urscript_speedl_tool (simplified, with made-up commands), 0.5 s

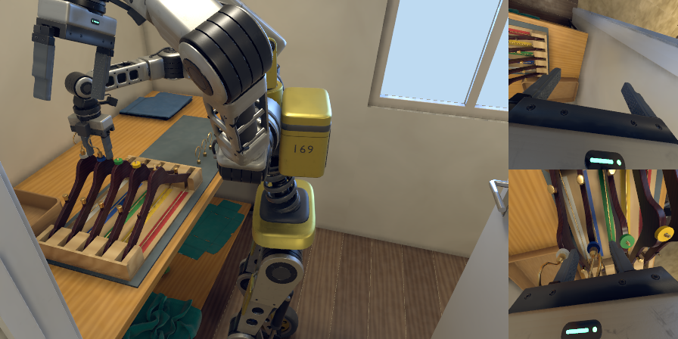R -457 554 913, 0 100 0, 96 0 -29, 55. L -276 208 524, -22 92 -33, -21 -37 -90, 110. Base. Camera 1166, 0 56 83, 100 0 0

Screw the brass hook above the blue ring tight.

right: speedl(in_tool([0.000, 0.000, -0.001, -0.01, 0.00, -2.25]), a=5)
right: rq_move(127)
left: speedl(in_tool([0.000, 0.000, 0.000, 0.00, 0.00, 0.00]), a=5)
left: rq_move(0)
set_base([0.000, 0.000, 0.000])
